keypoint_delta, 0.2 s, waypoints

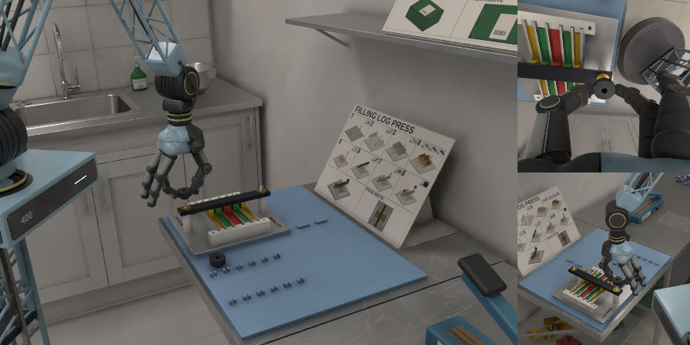R -217 542 1256, -3 100 -3, -88 -4 -48, 31, tips 0 -28 175, 30 97 176, 0 27 178, -30 95 176. Camera 1489, -2 37 93, 100 4 0

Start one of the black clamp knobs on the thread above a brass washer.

R500509501486499495512500508t500513496i500500500m500480493r500501500
